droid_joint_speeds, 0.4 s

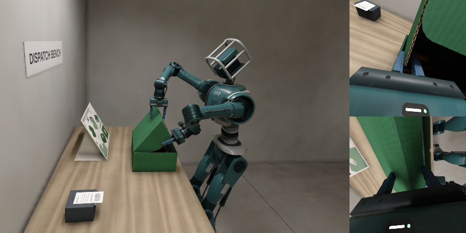R joints 118 19 -115 95 -64 74 -23, 449 -54 291, -1 0 -100, -100 2 1, 70. L joints 90 20 -131 130 8 -102 137, 429 99 181, 91 5 -42, 10 -99 9, 19. Torso joints 447. Base. Camera 687 1341 733, -23 -93 -29, -97 21 10

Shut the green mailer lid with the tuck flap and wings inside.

[0.06, 0.03, -0.02, 0.17, -0.09, -0.09, 0.16, 0.37, -0.04, 0.00, 0.03, 0.06, 0.06, -0.03, -0.02, 0.65, 0.000, 0.000, 0.000, 0.000]
